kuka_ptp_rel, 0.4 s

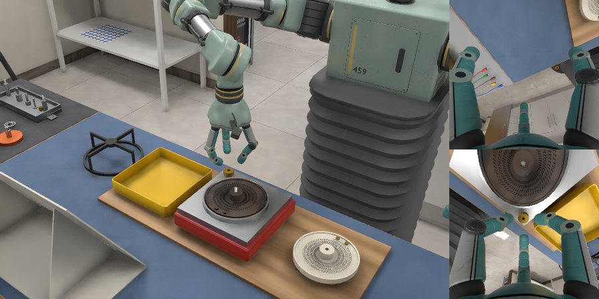R joints 111 39 -112 108 -104 92 -67, 476 -190 134, 0 0 -100, 24 -97 0, 40, tips 0 -28 147, 24 14 146, -24 14 147. L joints 110 51 -95 82 -125 128 -104, 528 368 239, 0 0 -100, 0 -100 0, 142, tips 0 82 147, 71 -41 147, -71 -41 147. Torso joints 356. Base. Camera 1244 338 779, -68 -48 -56, -57 82 0

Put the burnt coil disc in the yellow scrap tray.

R: PTP_REL {A1 -2.76, A2 -9.36, A3 0.95, A4 -13.18, A5 1.73, A6 0.38, A7 -3.89}
R: GRIP(47.3)
L: PTP_REL {A1 0.05, A2 0.01, A3 0.02, A4 0.14, A5 -0.01, A6 0.05, A7 0.10}
